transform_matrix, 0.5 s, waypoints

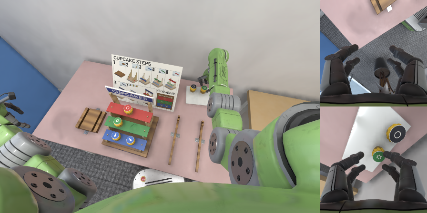R 586 -408 91, 1 -7 -100, 96 27 -1, 43, tips 18 -29 147, 18 30 147, -18 29 147, -18 -30 147. L 435 555 266, 0 0 -100, -85 -53 0, 71, tips 18 44 146, 18 -43 146, -18 -44 147, -18 44 146. Base. Camera 99 -11 830, 47 -8 -88, -17 -98 0
right matrix: -0.271 0.963 0.008 0.586 0.960 0.270 -0.071 -0.408 -0.071 -0.012 -0.997 0.091; gripper: 0.043; thumb: 0.018 -0.029 0.147; index: 0.018 0.030 0.147; middle: -0.018 0.029 0.147; ring: -0.018 -0.030 0.147
left matrix: 0.532 -0.847 0.002 0.435 -0.847 -0.532 -0.002 0.555 0.003 -0.001 -1.000 0.266; gripper: 0.071; thumb: 0.018 0.044 0.146; index: 0.018 -0.043 0.146; middle: -0.018 -0.044 0.147; ring: -0.018 0.044 0.146
base: 0.000 0.000 0.000

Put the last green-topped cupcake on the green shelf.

right matrix: -0.243 0.970 0.019 0.601 0.966 0.244 -0.082 -0.411 -0.084 -0.001 -0.996 0.079; index: 0.018 0.029 0.146; ring: -0.018 -0.029 0.147
left matrix: 0.532 -0.847 0.002 0.434 -0.847 -0.532 -0.003 0.555 0.004 0.000 -1.000 0.266; gripper: 0.072; index: 0.018 -0.044 0.147
